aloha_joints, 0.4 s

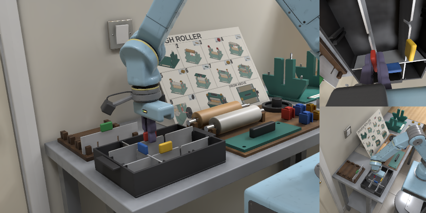R joints -48 30 -14 117 1 40 107, 414 271 933, 0 0 -100, -100 2 0, 7. Torso joints 526. Camera -269 733 1231, 78 -57 -27, -60 -80 -6
[-0.835, 0.524, -0.236, 2.035, 0.026, 0.699, 1.872, 0.10, 0.526]

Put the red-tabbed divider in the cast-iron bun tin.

[-0.826, 0.549, -0.227, 2.044, 0.050, 0.658, 1.870, 0.01, 0.526]
